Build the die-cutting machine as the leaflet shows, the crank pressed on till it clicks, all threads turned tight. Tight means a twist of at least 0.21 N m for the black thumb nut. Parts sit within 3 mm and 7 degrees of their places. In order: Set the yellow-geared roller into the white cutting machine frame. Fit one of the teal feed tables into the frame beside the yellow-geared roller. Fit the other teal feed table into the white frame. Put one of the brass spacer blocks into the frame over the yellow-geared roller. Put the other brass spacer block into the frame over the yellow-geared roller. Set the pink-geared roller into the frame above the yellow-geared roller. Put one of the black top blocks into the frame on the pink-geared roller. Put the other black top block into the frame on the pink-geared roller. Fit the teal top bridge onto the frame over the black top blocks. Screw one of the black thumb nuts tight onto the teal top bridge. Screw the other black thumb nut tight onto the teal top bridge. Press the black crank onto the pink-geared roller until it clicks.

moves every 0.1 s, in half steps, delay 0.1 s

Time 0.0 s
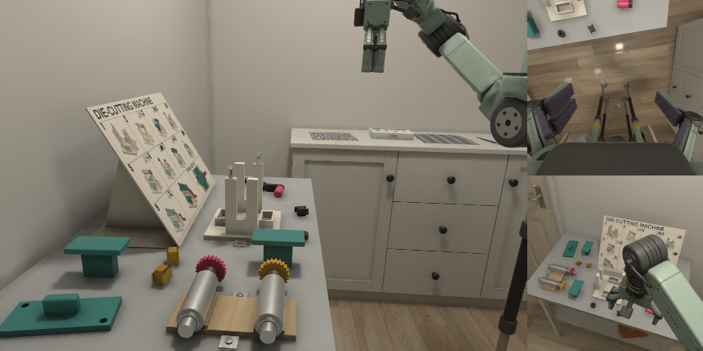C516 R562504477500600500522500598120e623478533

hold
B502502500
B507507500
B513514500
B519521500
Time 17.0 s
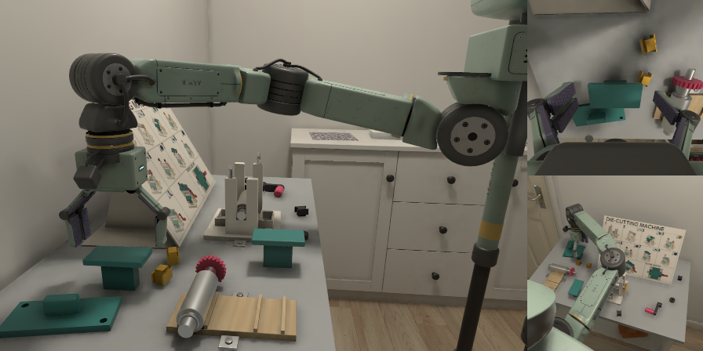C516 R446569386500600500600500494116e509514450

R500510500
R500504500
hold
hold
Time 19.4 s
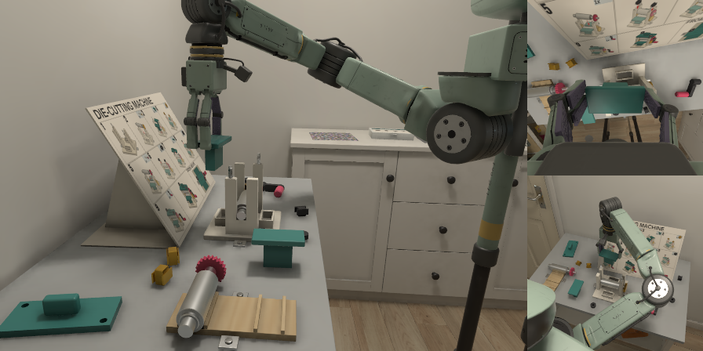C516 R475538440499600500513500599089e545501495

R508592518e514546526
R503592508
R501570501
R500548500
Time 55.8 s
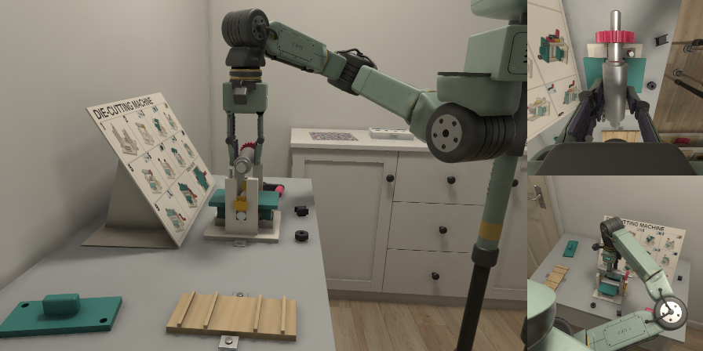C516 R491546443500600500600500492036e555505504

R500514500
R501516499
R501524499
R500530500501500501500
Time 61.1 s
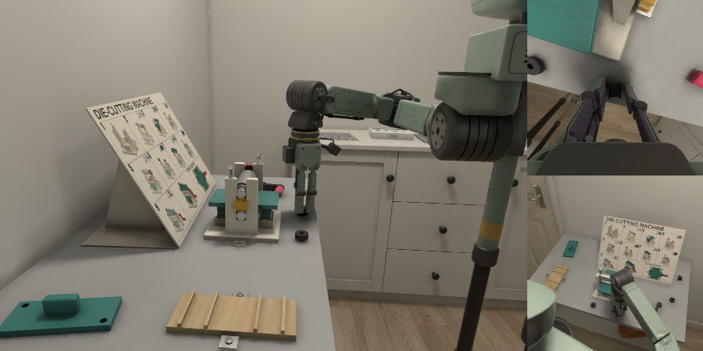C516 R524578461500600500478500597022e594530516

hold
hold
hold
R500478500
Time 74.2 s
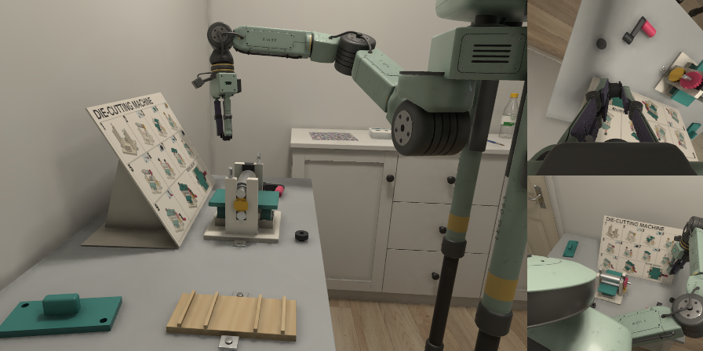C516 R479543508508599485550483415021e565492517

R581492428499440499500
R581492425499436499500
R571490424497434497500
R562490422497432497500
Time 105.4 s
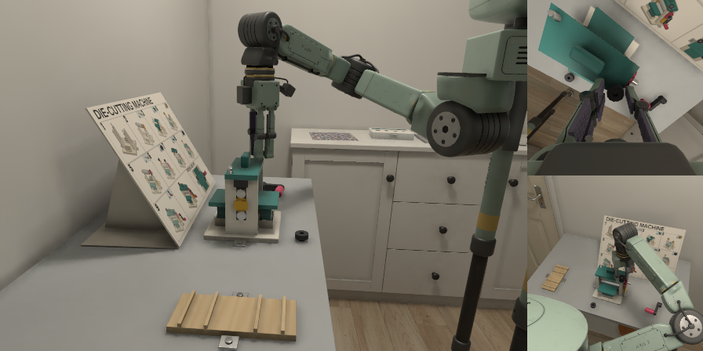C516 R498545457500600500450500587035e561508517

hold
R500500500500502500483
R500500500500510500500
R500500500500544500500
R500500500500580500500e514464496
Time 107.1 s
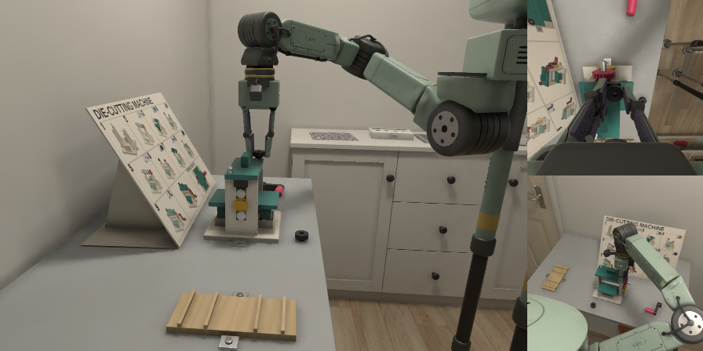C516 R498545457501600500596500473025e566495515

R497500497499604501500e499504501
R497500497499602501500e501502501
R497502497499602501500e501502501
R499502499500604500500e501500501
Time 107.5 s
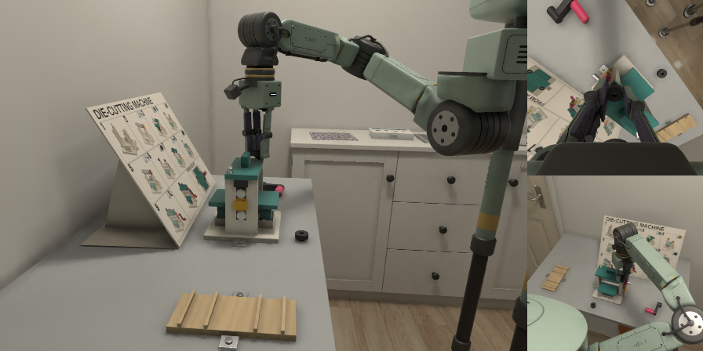C516 R498545457501600500549500413025e566495515

R499502499500600500500e499504501
R497502500500600500500e501502501
R497502500500602500500e499504501
R497502500500602500500e501500501
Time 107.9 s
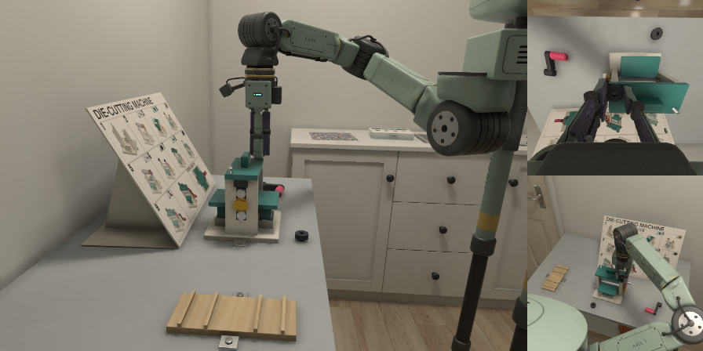C516 R498545457500600499474500403025e566495516

R497502500500604500500e497504500
R499502501501602501500e500502500
R500502500500602500500e504492498
R500502500500602500500e501496499
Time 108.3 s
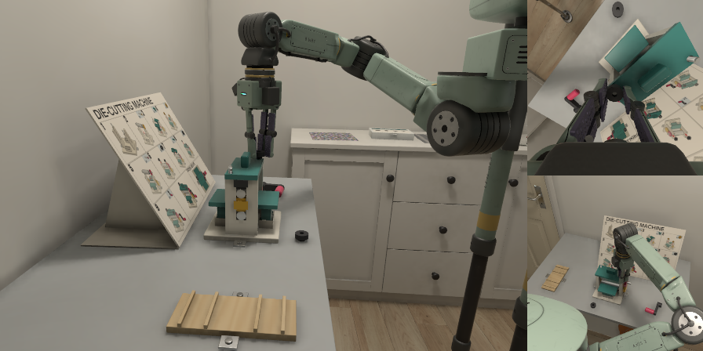C516 R498545457500600500413499450025e566495515

R500502500500602500500e501496499
R500502500500602500500e499504501
R500502500500602500500
R500502500500594500500e512472492
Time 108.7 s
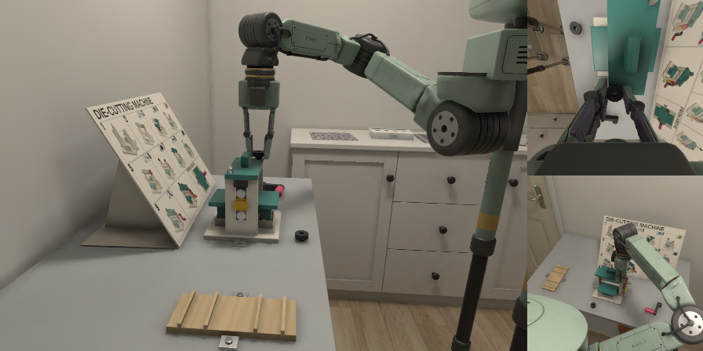C516 R498546457499600500406499535025e567493515

R500502500500558500500
R501502499500520500500
hold
hold
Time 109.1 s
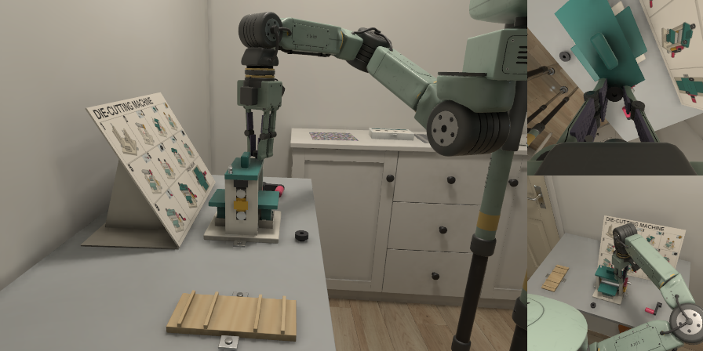C516 R498546457499600500419499559025e568490514

R500500500500500500500
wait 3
R501500499500496500510
R501500499500486500509
R501502499500452500500
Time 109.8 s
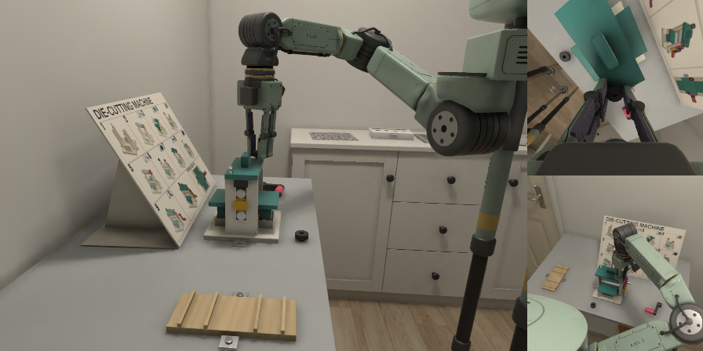C516 R498546457499600500417499555029e568491514

R500500500500416500500
R500500500500396500500
R500500500500392500500e482546511
R500500500500394500500
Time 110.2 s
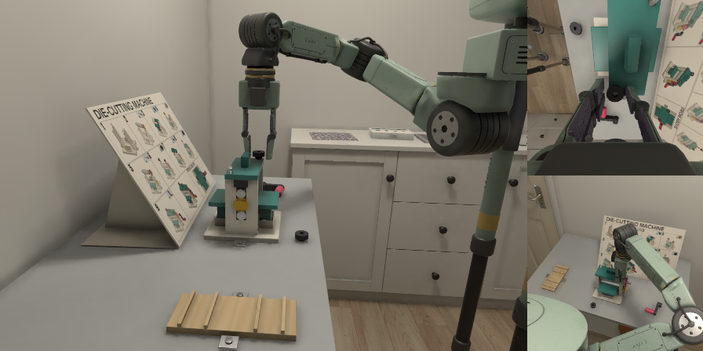C516 R498546457499600500401499486034e565499517

R500502500500394500500
R499500501501394501500e493514502
R500500500500392500500e497506500
R500500500500390500500e501494499
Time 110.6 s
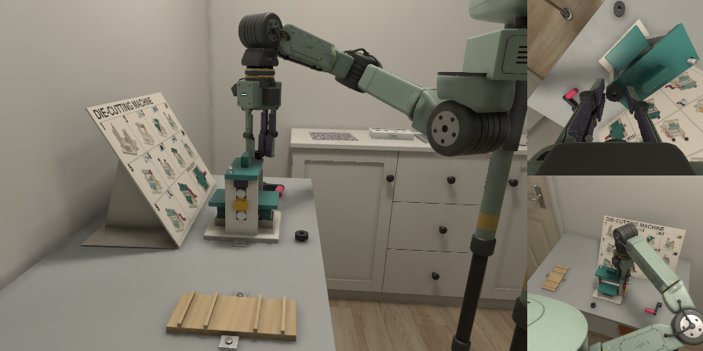C516 R498546457500600499442499418034e563504517

R500500500500392500500e500500500
R500500500500392500500e501492499
R500500500500394500500
R500500500500392500500e500500500
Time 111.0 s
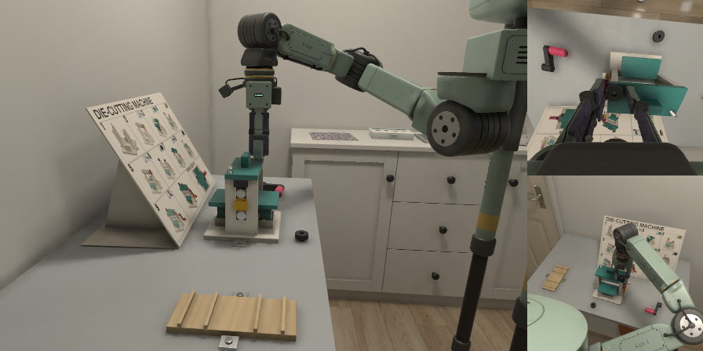C516 R498546457500600500519499402034e563504517

R500500500500390500500e500500500
R500500500500392500500e503494500
R500500500500394500500e503494500
R500500500500392500500e499506501
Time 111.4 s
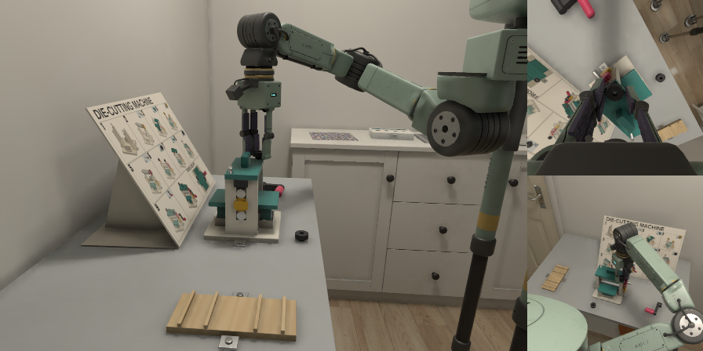C516 R498546457501600500585499448034e563503517

R500500500500390500500e501500501
R500500500500390500500e500500500
R500500500500394500500e503494500
R500500500500392500500
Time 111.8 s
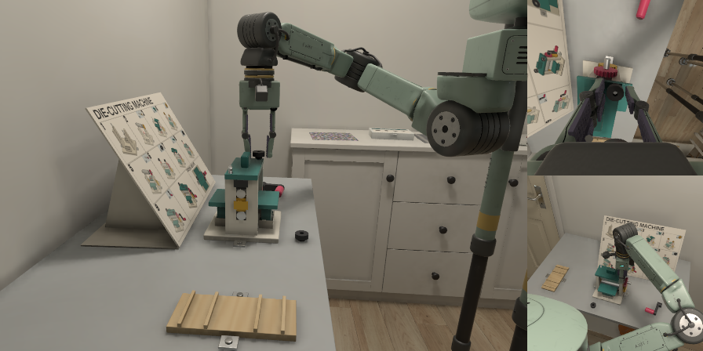C516 R498546457501600500596499528034e563503517

R500500500500392500500e500500500
R500500500500394500500e500500500
R500500500500390500500e503494500
R500500500500390500500e500500500
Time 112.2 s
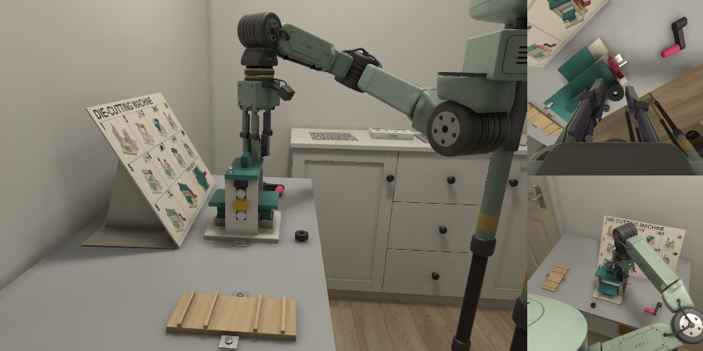C516 R498546457500600500545500590034e562503517

R500500500500394500500e501500501
R500500500500392500500e501502501
R500500500500400500500
R500500500500440500500
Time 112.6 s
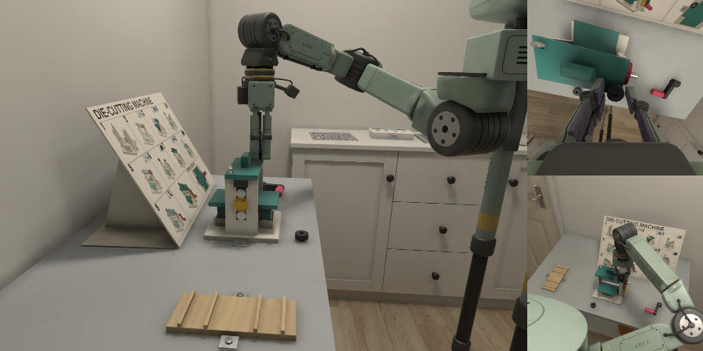C516 R498546457500600500467500594034e562505517

R500500500500480500500
R500500500
hold
R500500500500500500483
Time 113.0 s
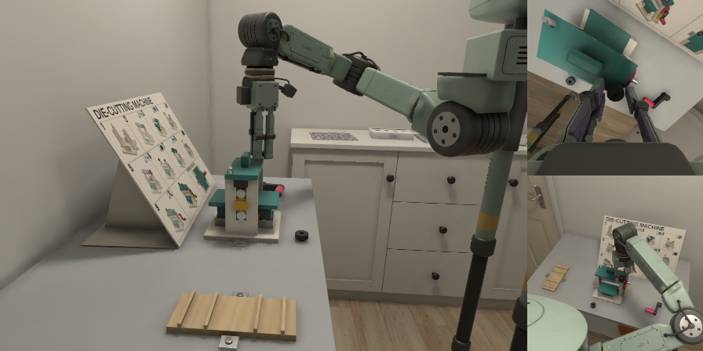C516 R498546457500600500458500591034e561506517

R500500500500502500500
R500500500500512500500
R500500500500546500500
R500500500500582500500e514466496
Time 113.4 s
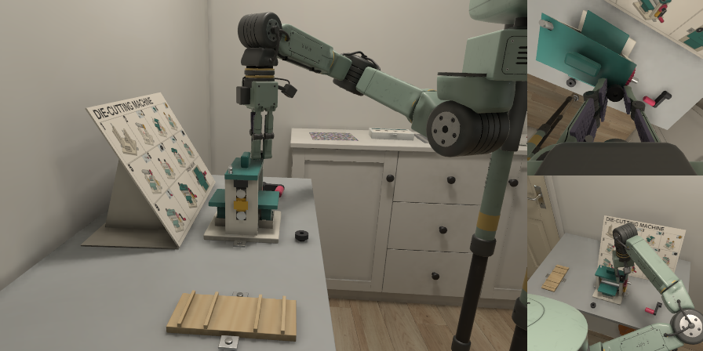C516 R498546457500600500482500598026e562505517

R501500499500600500500
R501500499500606500500
R501500499500606500500
R501500499500606500500e507482495
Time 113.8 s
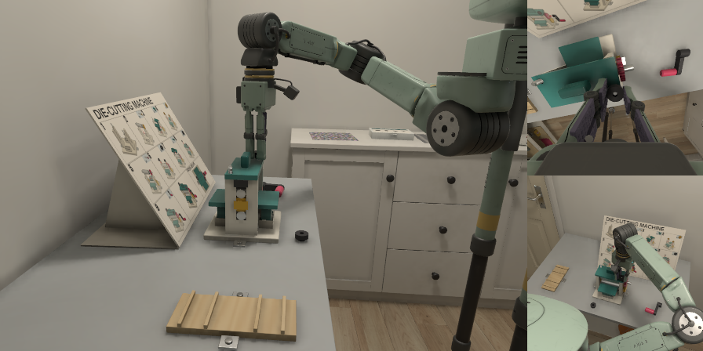C516 R498546457500600501549500587025e565496516

R501500499500608500500e501490496
R501500499500606500500e500500500
R500500497500606500500e501496499
R500500497500606500500e497504500
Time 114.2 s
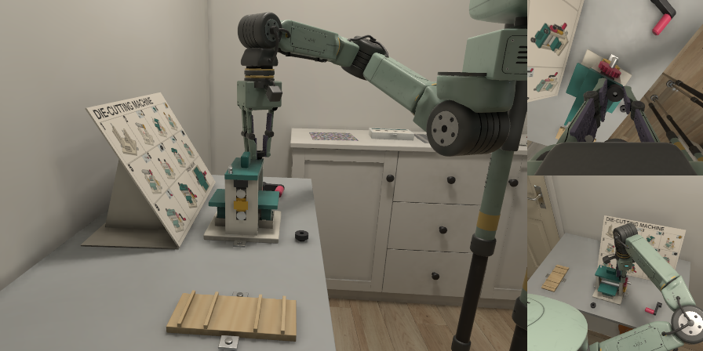C516 R498546457500600500597499525025e566495515

R500500497500608500500
R500500497500604500500e499502501
R500500497500606500500e499502501
R500500497500606500500e499506501
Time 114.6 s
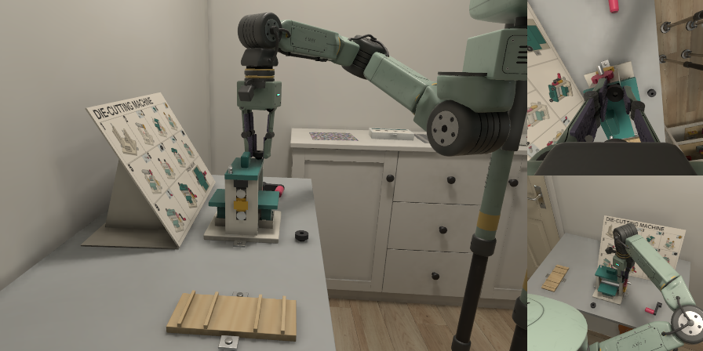C516 R498546457501600500585500447025e566495515

R500500497500606500500e503498500
R500500497500608500500e499504501
R499500499499608501500e503496500
R499500499499608501500e501502501
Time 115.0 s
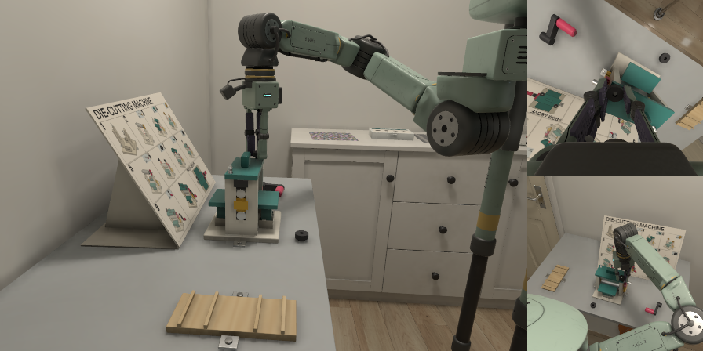C516 R498546457500600500519500402025e567494515

R499500499500606500500e499504501
R499500499500608500500e496508502
R499500499500608500500e500500500
R499500499500606500500e500500500
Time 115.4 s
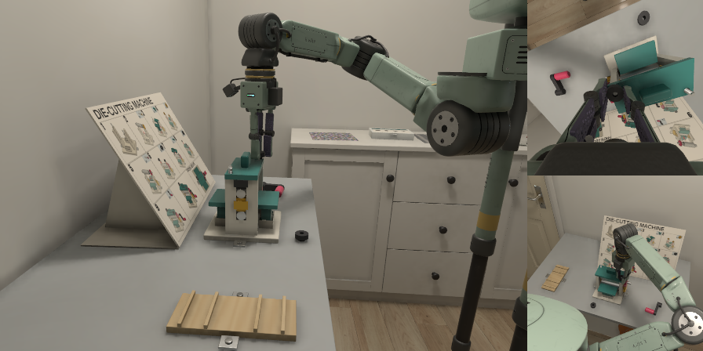C516 R498546457500600500443500418025e566495516

R499500499500608500500e503496500
R499500499500606500500e499502501
R499500499500606500500e500498500
R499500499500608500500e500500500
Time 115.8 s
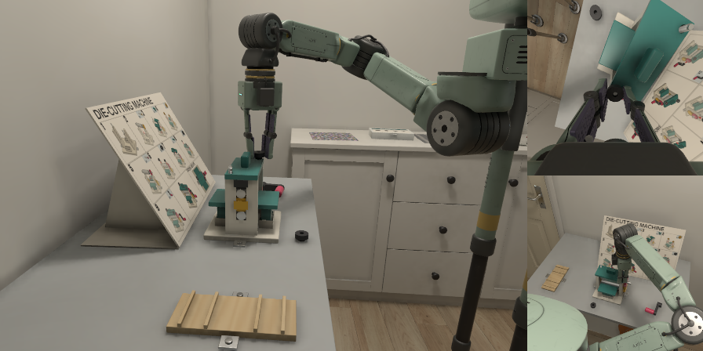C516 R498546457500600500401500485025e566495516

R500500500500608500500e504488496
R500500500500600500500
R500500500500564500500
hold
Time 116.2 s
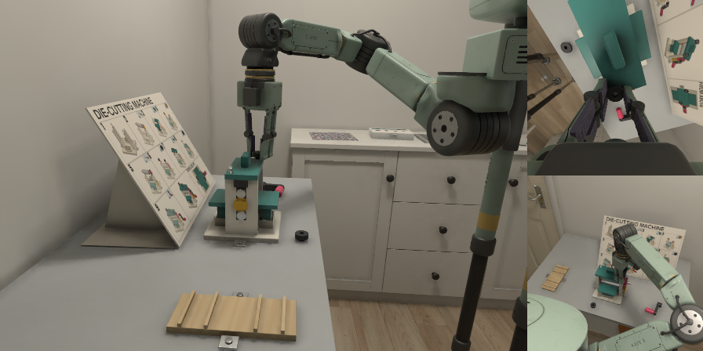C516 R498546457500600500414500550025e568490514

hold
R500500500500500500500
R500500500500500500510
R500500500500498500509
R500500500500488500500
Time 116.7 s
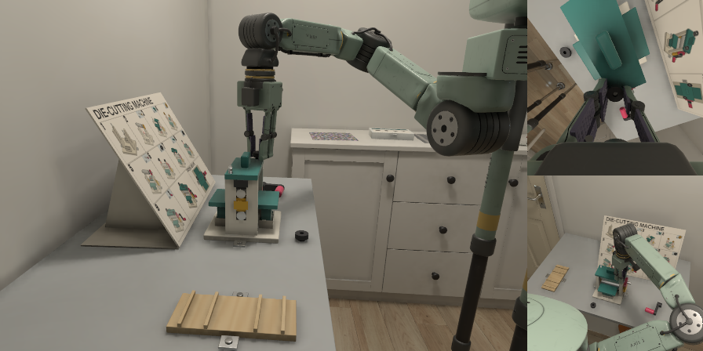C516 R498546457500600500414500551026e568490514

R500500500500454500500
R500500500500416500500
R500502500500398500500e482548514
R500502500500392500500
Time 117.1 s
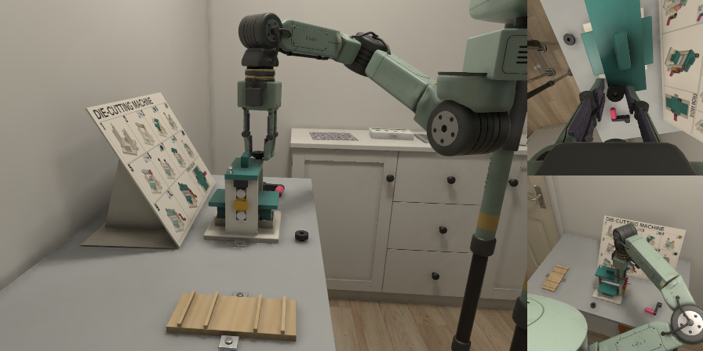C516 R498546457500600500400500510034e566497516

R500500500500392500500
R500500500500394500500
R500500500500394500500e496510502
R500500500500394500500
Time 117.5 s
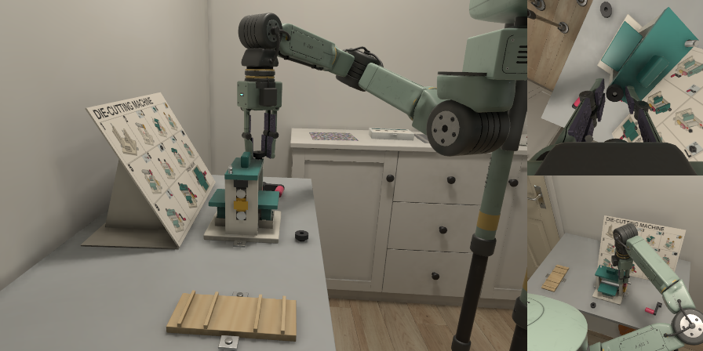C516 R498546457500600499425500434034e563504517

R500500500501392501500e501496499
R500500500500392500500e499500499
R500498500500390500500e503494500
R500500500500394500500e500500500
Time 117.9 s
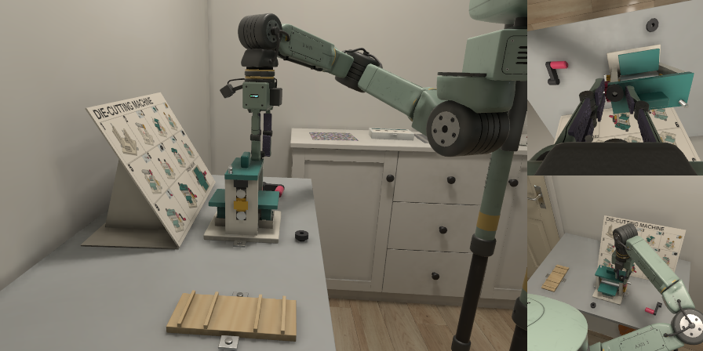C516 R498546457500600500497500400034e563504517

R500502500500390500500e500498500
R500500500500392500500e500500500
R500500500500392500500e503496500
R500500500500392500500e500500500
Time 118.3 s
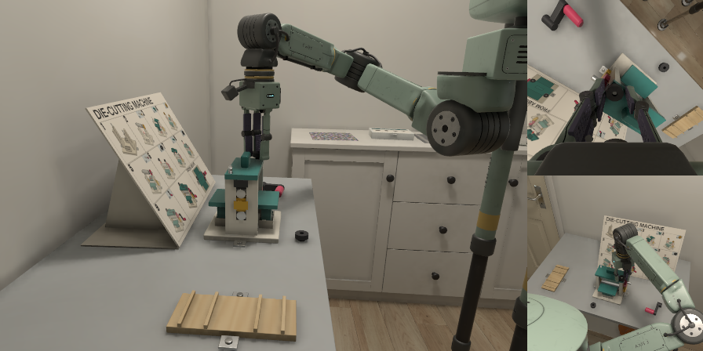C516 R498546457500600500572500431034e563503517

R500500500500394500500e497504500
R500500500500392500500e500498500
R500500500500394500500e500500500
R500500500500392500500e501494499
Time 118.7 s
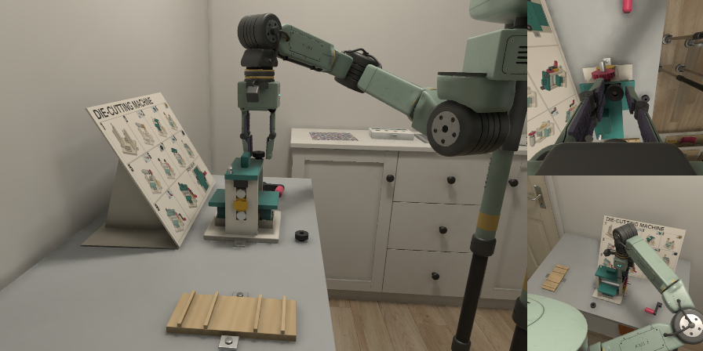C516 R498546457500600500599500514034e562504517

R500500500500390500500
R500500500500390500500e500500500
R500500500500390500500e499500499
R500498500500390500500e504488498
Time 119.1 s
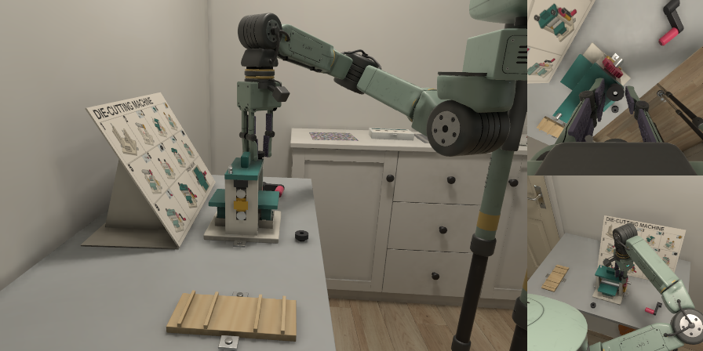C516 R498546457500600500556500583034e562504517

R500500500500394500500e499500499
R500500500500394500500e500500500
R500502500500390500500e500500500
R500500500500400500500
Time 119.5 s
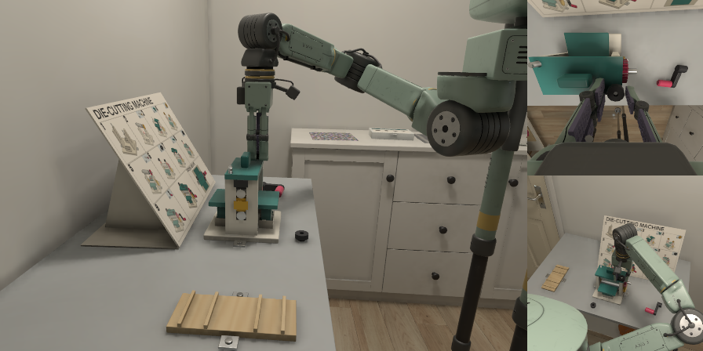C516 R498546457500600500477500597034e563503517

R500500500500440500500
R499500501500478500500
R500500500
R501500499500500500500
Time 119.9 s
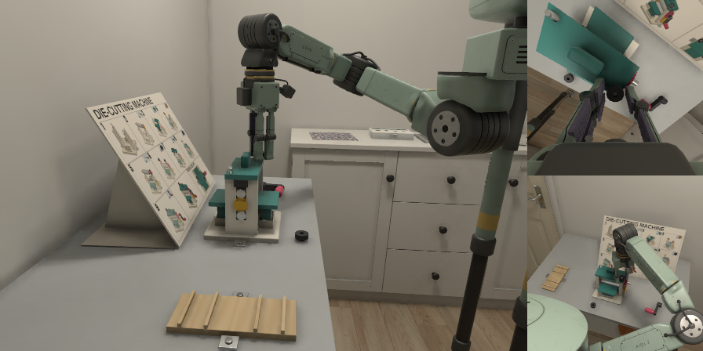C516 R498546457500600500452500587034e562506517

R500500500500500500483
R500500500500502500500
R500500500500512500500
R500500500500544500500
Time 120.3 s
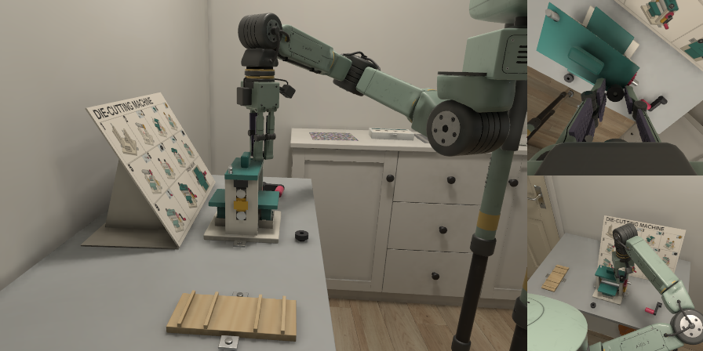C516 R498546457500600500453500588027e562506517

R501500499500578500500
R501500499500596500500e515460492
R501500499500602500500
R500500497500602500500
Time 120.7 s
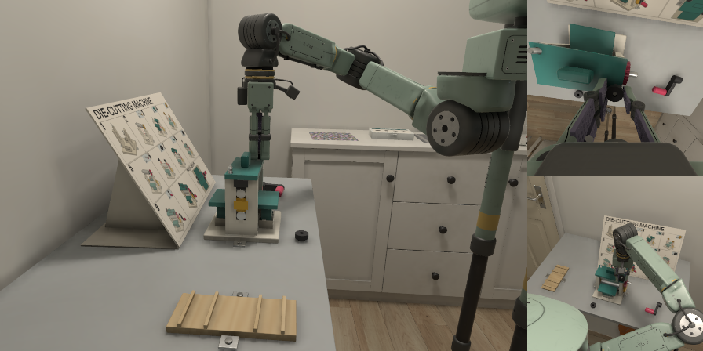C516 R498546457500600500511500599025e565498516

R500500497500602500500e505478494
R500500497500600500500e503490497
R500500497500604500500e499500499
R500500497500602500500e499500499
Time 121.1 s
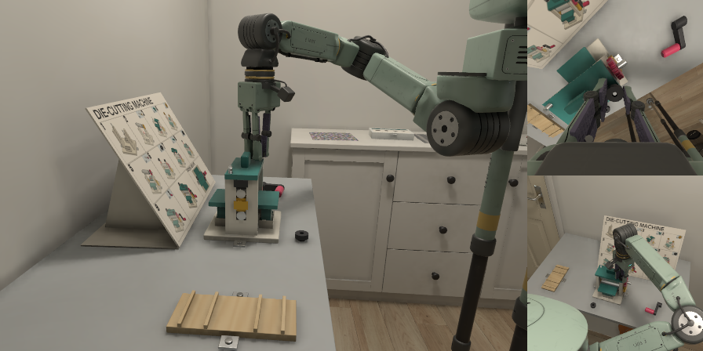C516 R498546457500600501583499556025e566495515

R500500497500602500500e496506502
R499500499500602500500e499502501
R499500499499602499500e499502501
R499500499499602501500e500500500
